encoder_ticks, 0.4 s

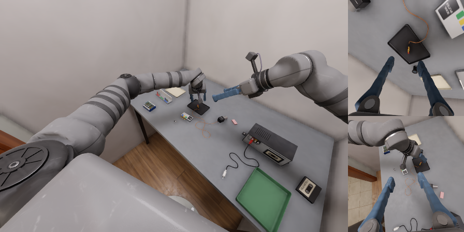R joints 84 35 -73 104 -114 73 -13, 575 14 289, 28 61 -74, 89 -46 -5, 70. L joints 79 26 -88 71 -138 74 -130, 745 147 87, 45 -6 -89, -30 93 -21, 70. Camera 91 33 624, 60 28 -75, 42 -91 0
3004,2446,1217,3234,751,2878,1899,70,2942,2342,1049,2851,481,2894,566,70

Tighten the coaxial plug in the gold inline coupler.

3004,2446,1217,3233,750,2879,1900,70,2918,2461,1044,3107,284,2856,781,70
